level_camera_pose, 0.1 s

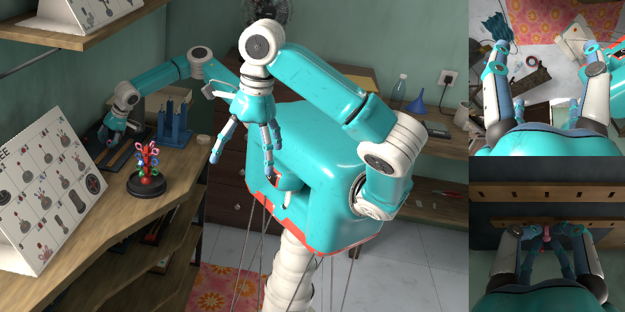R -380 816 1459, -36 93 6, -77 -26 -58, 22, tips 0 -19 123, 20 0 123, 0 17 123, -18 0 123. L 70 419 759, 0 100 0, -52 0 86, 126, tips 0 73 123, 73 0 123, 0 -73 123, -73 0 123. Base. Camera 1679, 5 49 87, 99 -10 0
R405704615464593506423474442022t500500500i500500500m500500500r500500500 L517605440500600500448500586126t500500500i500500500m500500500r500500500 B500500500

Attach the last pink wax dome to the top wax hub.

R405704615464593506423474442015t500504500i496500500m500496500r505500500
